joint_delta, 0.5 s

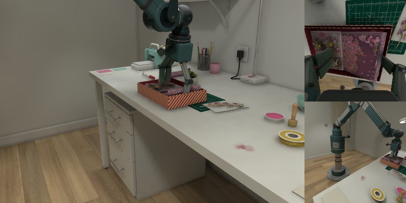R joints -51 56 131 9 89 6, 621 821 54, -12 12 -99, 70 -69 -17, 157. Torso joints 178. Camera 850 -271 379, -28 90 -33, 96 28 -2

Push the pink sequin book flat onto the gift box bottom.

R496496496483501505501
